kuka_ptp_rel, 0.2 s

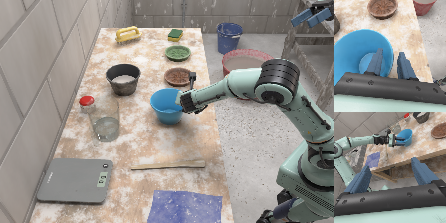R joints -1 -30 4 118 42 64 130, 252 -89 392, 38 81 -45, 72 -56 -41, 94. L joints 27 19 9 107 51 35 52, 478 233 96, 55 -54 -64, -80 -56 -21, 36. Torso joints 334. Camera -110 928 847, 53 -53 -66, -70 -71 0

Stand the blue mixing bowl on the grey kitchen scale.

L: PTP_REL {A1 -0.06, A2 0.75, A3 0.10, A4 -0.22, A5 0.41, A6 -0.45, A7 -0.55}
